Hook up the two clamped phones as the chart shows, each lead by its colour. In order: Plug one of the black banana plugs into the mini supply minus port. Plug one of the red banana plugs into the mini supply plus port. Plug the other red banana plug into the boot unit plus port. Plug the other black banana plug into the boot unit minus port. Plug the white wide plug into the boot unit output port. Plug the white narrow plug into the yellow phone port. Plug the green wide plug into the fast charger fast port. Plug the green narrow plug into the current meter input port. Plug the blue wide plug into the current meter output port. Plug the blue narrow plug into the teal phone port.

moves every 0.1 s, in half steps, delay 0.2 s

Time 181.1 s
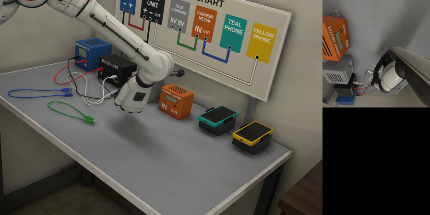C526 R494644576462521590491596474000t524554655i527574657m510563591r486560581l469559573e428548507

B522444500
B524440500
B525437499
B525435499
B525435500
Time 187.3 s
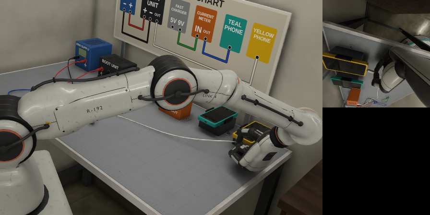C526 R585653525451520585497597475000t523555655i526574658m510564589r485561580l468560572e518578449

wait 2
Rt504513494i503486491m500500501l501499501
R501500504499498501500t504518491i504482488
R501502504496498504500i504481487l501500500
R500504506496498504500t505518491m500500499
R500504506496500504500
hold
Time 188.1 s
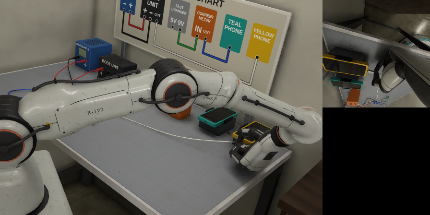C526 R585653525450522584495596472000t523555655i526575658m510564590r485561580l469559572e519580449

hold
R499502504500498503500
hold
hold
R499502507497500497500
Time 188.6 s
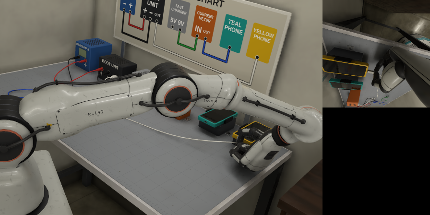C526 R586653525449522583494595471000t523555655i527575658m510564589r485561580l469559572e519582450

R500502508496500493500
R500500508494498492500
R500498511493498493500t505518491
hold
R497498506497500497500
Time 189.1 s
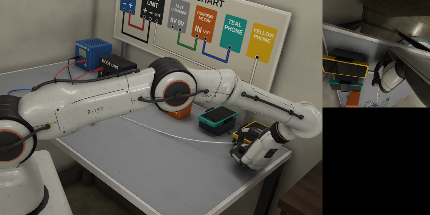C526 R586654526450528582498594467000t522555654i527575659m510564589r485561580l469559572e518579450

hold
hold
hold
R500500506
R500500508499498499500
R500498508
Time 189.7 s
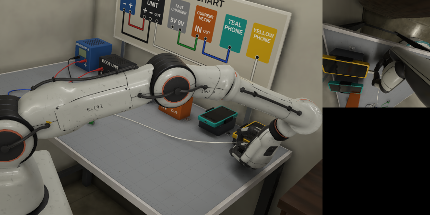C526 R586654526451530582500594466000t522555654i527575659m510564589r485561580l469559572e517578451

R500498508499500499500
hold
hold
Ri504481487
Rt504512494i502487490m499499504r500499502l501499502
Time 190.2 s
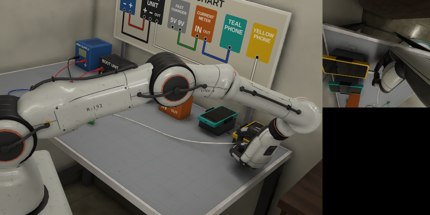C526 R586654526452531582501594465000t522555654i526575659m510564589r485561580l469559572e517577451

Rt503502498i500499495m499499508r500497509l501499505
Rt503495501i500507498m499500510r500498507l501497510
Rt503493502i499507499m500500507r500498510l501498505
Ri499507500m500500503r500499507l500499502
Ri499506500m500500503r500499504l500500502
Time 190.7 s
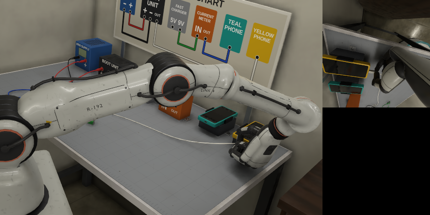C526 R586654527452532582501593464000t524553654i526579656m509562598r486558588l469556580e517577452

Rm500500503r500500501
R500504497t500501500i499506501m500500503l501500503
R500504489t500501500m500500503
R500504483m500500503
R501502473i499505502l500499501
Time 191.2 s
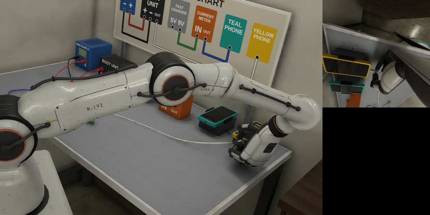C526 R586653528452532582501593464001t525549655i526582655m509562602r486557593l469556583e517577452

R503498469i499505502
R498486465
R494474463
R487460465i500499500
R484456468i501497499
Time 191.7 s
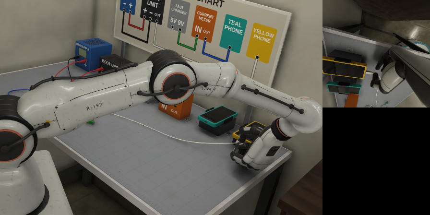C526 R587652522451532581501593464003t525550655i525587657m509562605r486557594l469555585e517574449

R486464475i501496499
R489476483
R493488493
hold
hold
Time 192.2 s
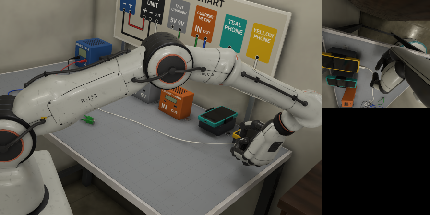C526 R583643514452531582501594465001t525550655i526584657m509562605r486557594l469555585e513563445

hold
R470498504487506496500t500497500i499502500
R442496510477514492500
R428492513473520487500
R431494510470520487500i500501500
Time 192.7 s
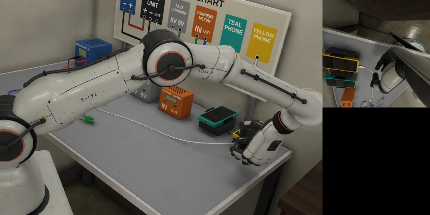C526 R582644514453535581501592461002t525549655i526584657m509562605r486557594l469555585e511560446

R432494512470518487500
R431496513469518489500
R431494513470518490500
R432494512470518490500
R432496512470518490500
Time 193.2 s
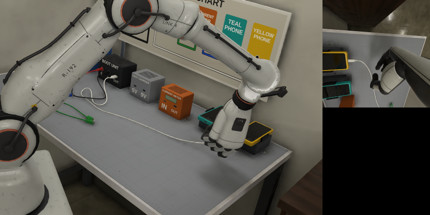C526 R562644518476561575500578437005t525547655i525586657m509562605r486557594l469555585e485535449

R432498514470518490500
R432498514472516489500
R432496514472518489500
R432496514470518490500
R432498514470518490500
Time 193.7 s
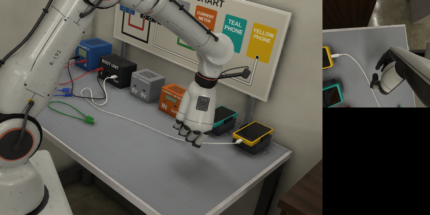C526 R545644522496580559494559419006t525547655i525586657m509562605r486557594l469555585e470528452

R434500513472518492500
R434500513472520492500
R435500514472520492500
R434500516472518489500
R434498516472518489500
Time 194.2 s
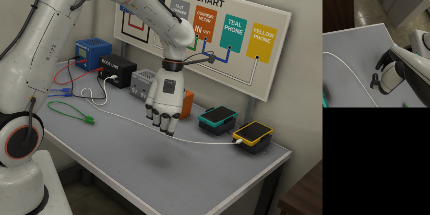C526 R529645524512592538484539409006t525547655i525586657m509562605r486557594l469555585e464528458

R432500514472520492500
R435502514473520490500
R434504513472520489500
R432506514472520489500
R434510516472520492500
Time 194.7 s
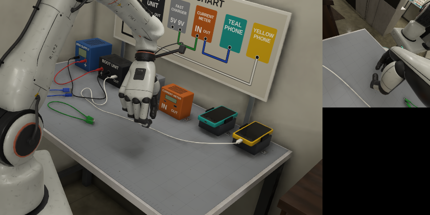C526 R510645527527596506469515406006t525547655i525586657m509562605r486557594l469555585e459535474

R434516516472520492500
R435522514473520490500
R438526512474520489500
R442526510476518490500
R455522509482514493500
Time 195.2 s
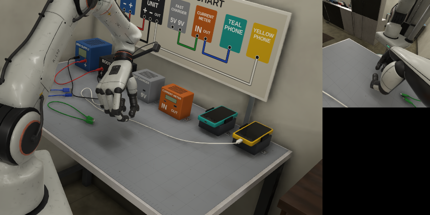C526 R493648530535591476452495412006t525547655i525586657m509562605r486557594l469555585e456549490

R470516504489508497500
R484508501494504500500
hold
R499498499500502500500
R500498497
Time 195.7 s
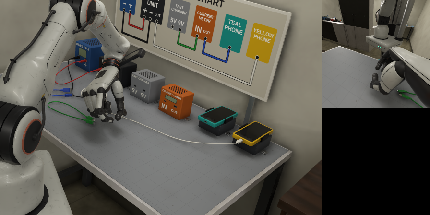C526 R484652531536585461444486418006t525547655i525586657m509562605r486557594l469555585e454557497

hold
B497507500
B492519500
B487533500
B483543500
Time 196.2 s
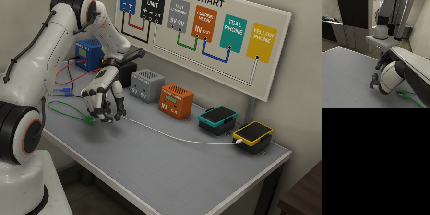C526 R483652532536585461444486419006t525547655i525586657m509562605r486557594l469555585e452557499

B480550500
B479552500
B480550500
B483543500
B487533500
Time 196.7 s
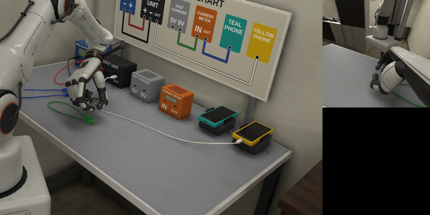C526 R462652551536585461444486419006t525547655i525586657m509562605r486557594l469555585e431557518

B492520500
hold
hold
hold
hold
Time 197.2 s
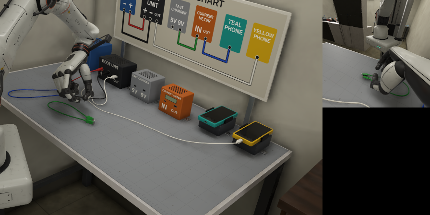C526 R452652559536585461444486419006t525547655i525586657m509562605r486557594l469555585e423557525

hold
hold
hold
R500522497
R499542496
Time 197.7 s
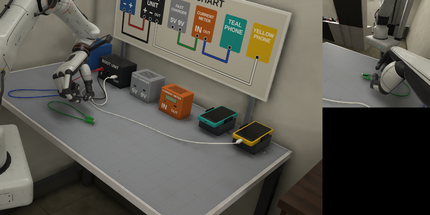C526 R452652559536585461444486419006t525547655i525586657m509562605r486557594l469555585e423557525

R499532496
R500508497
hold
hold
hold
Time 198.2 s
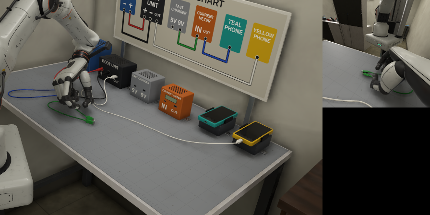C526 R452659559536585460444486419006t525547655i525586657m509562605r486557594l469555585e423560527

R511508494496504504500
R525518491490508507500
R527522490490510507500
R520520491494506506500
R510516493497502503500
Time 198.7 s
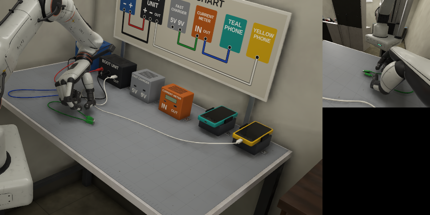C526 R456661558531584456441480422006t525547655i525586657m509562605r486557594l469555585e428565529

R506514494
R501508496
R500504497
hold
R500500497
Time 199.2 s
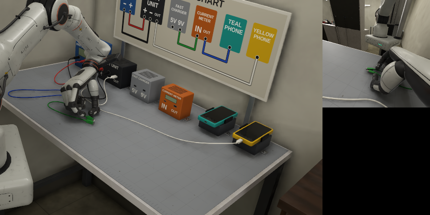C526 R458665557528584453440477423006t525547655i525586657m509562605r486557594l469555585e429568530

hold
hold
hold
R499500499
R499502499
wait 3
Rt499500500
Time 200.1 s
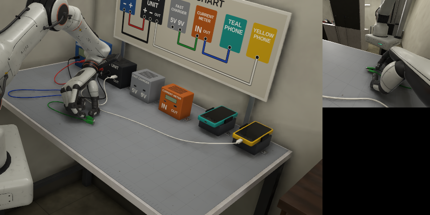C526 R458666557529584454440478423005t525548654i525586657m509562605r486557594l469555585e429568530

hold
Rt498500499
hold
hold
R499502496
R499506496t498499501
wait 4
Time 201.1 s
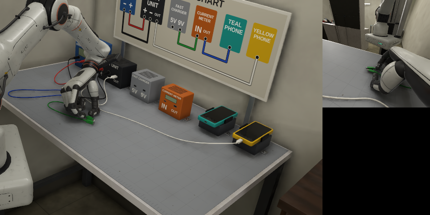C526 R458666557529584454440479423004t525548654i525586657m509562605r486557594l469555585e429568530

Rt497498501
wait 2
R499502493t499505500i501495500
R500500492i500495500
R499500490t500501500i500498500
R497502492t500504498i500496498m500500499r500500499l501501499
Rt501509496i502491496m500500496r500500496l501501496
R499502493t502515493i503487493m500500495r500500496
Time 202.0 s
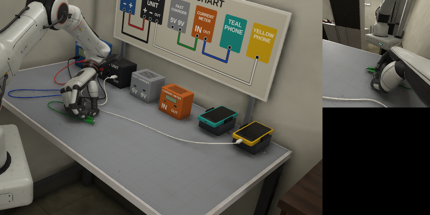C526 R458666556529584454440478423000t525551654i526582656m509562605r486557593l470555585e429568529

Rt501512495i502490495m500500495r500500496l501501496
R500500494t500508497i501493497m500500496r500500496l501501496
R501500496t500503499i500497499m500500496r500501496
Rt499500500i500498499m500500496r500501496l500501497
Rt500499500i500499499m500500496r500501496l500501497
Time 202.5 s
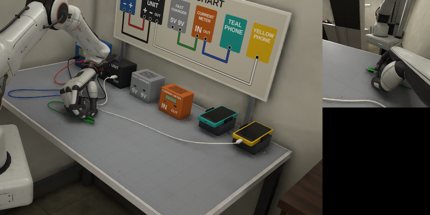C526 R458666556529584453440478423000t525556653i527578656m509562597r486557586l470557578e429568529

Rt500498501i499500500m500501496r500501497l500501497
Ri500501500m500501500r499502500l501500500
Ri500500501m500500503r499501503l501499503
Rt500500501m500499505r500500504l501498504
Rt500502500i500497499
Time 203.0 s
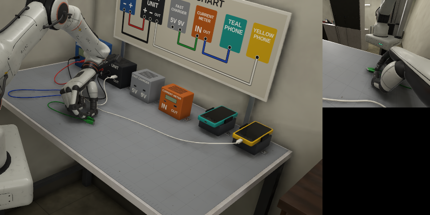C526 R458666555529584454440478423000t525556653i526579656m509563593r486559583l470558575e429568529

R500502497t500506498i501494497m500500499r500501499l500500499
Rt500507497i501493496m500500496r500501496l500501497
Rm500500496
R500500497m500501496r500501496l500501497
R500494497m500501497l500501497
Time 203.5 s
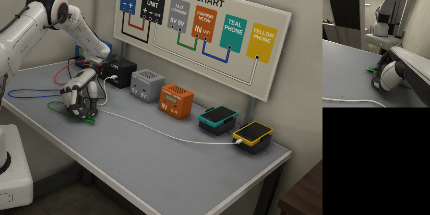C526 R458666556529584454440478423000t525556654i526578656m509562594r486559584l469557576e429568529

R500478497m500501497r499501497l500501498
R500462497
R500456497t500504498i501495498m500501499r499501498l500501499
R499462496t500505498i501494497r500501499
R500478497
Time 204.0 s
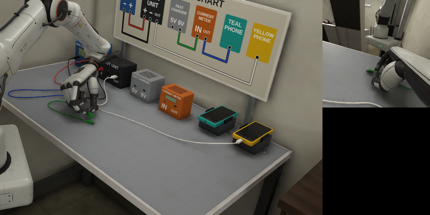C526 R458660556528584454440478423000t525556654i526578656m509563589r485560580l469559573e429564528

Rt501506497i502493496
Rt501505498i501494497
R499498496t500503499i500496498m500500499
Rt500502499i500497499m499500500
Rm500500501r500500501l501499501
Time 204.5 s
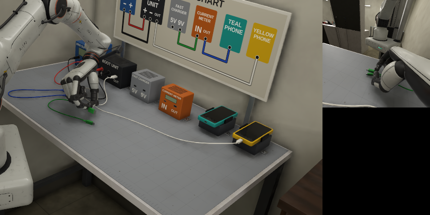C526 R458657555528584453440478423000t525556654i526577656m509564589r486561579l468559572e429563527

Rt500503499m500500502
Rr500500501
hold
hold
hold
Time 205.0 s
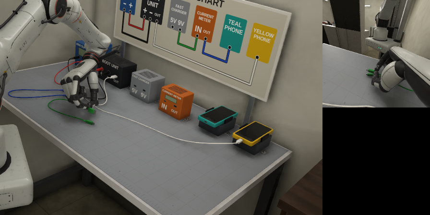C526 R458657555529584453440478423000t525556654i526578657m509564591r486561581l469559573e429563527

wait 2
R504480504514494503500
R510460510527486507500
R511450511533484507500t501504498i501496498
R510458513533484507500t501503498
R511460514531484508500t501504498
R511462511531484508500t501505498i501495498m500500499r499501499l501501500
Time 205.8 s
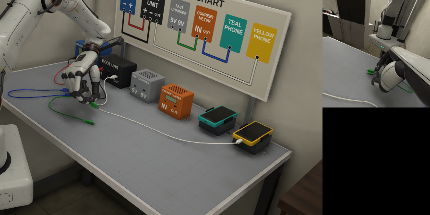C526 R460651558529591469447488416000t525557654i526578657m509564591r486561581l469559573e427552520

R513466510533484507500i501494497l500501499
R514470508533482507500t501506497i501493496
R514474508531482508500t501507497m500500499r500500499
R514476508531484508500t501508496i501492496
R516480510531484508500
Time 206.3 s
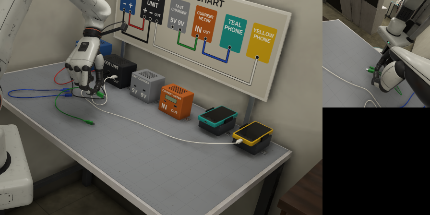C526 R463643564525597503462513409000t525556654i526577657m509564590r485561580l468560572e424536505

R516484507531484508500
R516488507530484507500
R517490508533482507500
R517496508533482507500
R517498506531484508500
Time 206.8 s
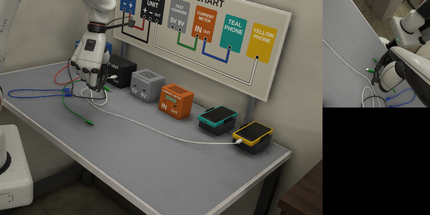C526 R468638569515592537475540412000t525557654i526577657m509564589r485561579l468560572e422526488

R518500507531484508500
R518502507533482507500
R518506507533482507500
R520508508531482508500
R518508510531484508500
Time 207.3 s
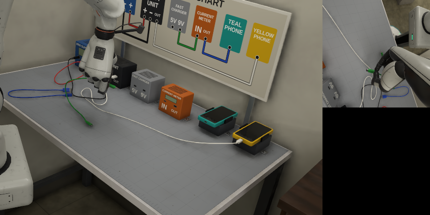C526 R472638574501577564486564424000t525557654i526577657m509564589r485561579l468560572e422522478

R518512510533484507500
R520512508533482507500
R521512510531482508500
R521512510531484508500
R521514513533484507500
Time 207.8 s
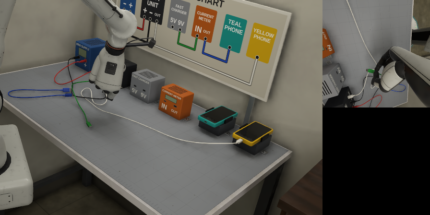C526 R476639578486556581491581442000t525557654i526577657m509564589r485561579l468560572e426522477

R520516514531484506500
R521516515528486506500
R521518515524488507500
R518522515520490506500
R516522515514494503500
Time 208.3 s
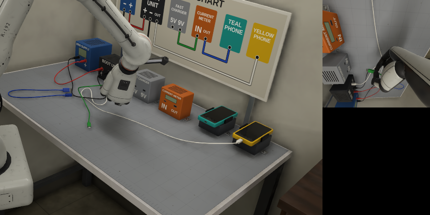C526 R482642584469528591493594468000t525557654i526577657m509564589r485561579l468560572e440529482

R510518513507498501500
R509512508
R504510504501500501500
R501504501t501505498i501494497
Rt501503499i501496498
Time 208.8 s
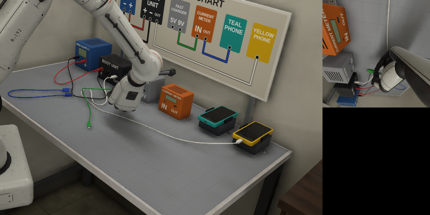C526 R486647587465520592492597476000t525557654i526577657m509564589r485561579l468560572e446533485

Rm500500501r500500501l501500501
Rm500500502l501499501
Rl501499501
hold
hold
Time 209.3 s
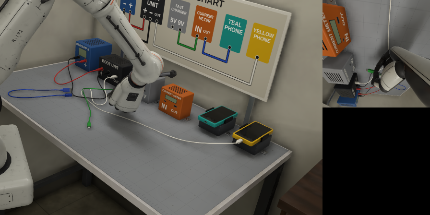C526 R486648588465520592492597476000t525556655i526577657m509564591r486561581l469559573e446534486

R513504513499498499500
R526510525499496499500
R528514528499494499500
R527512527t501504498i501495497
R523508523t501505498m500500499
R517506517500500500500t501506497i501494496r500500499l501501499
